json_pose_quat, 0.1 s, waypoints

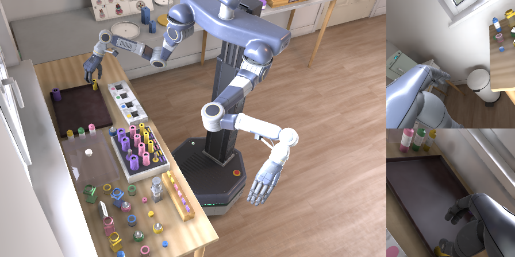R 360 -551 107, 0 1 -100, 100 -1 0, 34, tips 15 22 124, 24 71 125, 6 72 125, -10 40 66, -22 39 60. L 455 510 243, 20 2 -98, -97 -10 -20, 96, tips 15 12 123, 21 -106 124, 4 -106 125, -13 -107 122, -28 -104 102. Base. Camera 1263 762 1442, -55 -39 -74, -64 77 7
{"right": {"position": [0.360, -0.551, 0.107], "rotation": [0.004, -0.711, -0.704, -0.004], "gripper": 0.034, "thumb": [0.015, 0.022, 0.124], "index": [0.024, 0.071, 0.125], "middle": [0.006, 0.072, 0.125], "ring": [-0.010, 0.040, 0.066], "little": [-0.022, 0.039, 0.060]}, "left": {"position": [0.455, 0.510, 0.243], "rotation": [0.075, -0.738, 0.667, -0.068], "gripper": 0.096, "thumb": [0.015, 0.012, 0.123], "index": [0.021, -0.106, 0.124], "middle": [0.004, -0.106, 0.125], "ring": [-0.013, -0.107, 0.122], "little": [-0.028, -0.104, 0.102]}, "base": [0.000, 0.000, 0.000]}

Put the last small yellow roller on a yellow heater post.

{"right": {"position": [0.345, -0.584, 0.101], "rotation": [0.001, -0.717, -0.697, 0.002], "index": [0.024, 0.072, 0.125], "little": [-0.021, 0.039, 0.060]}, "left": {"position": [0.455, 0.511, 0.242], "rotation": [0.073, -0.737, 0.669, -0.068]}, "base": [0.000, 0.001, 0.000]}
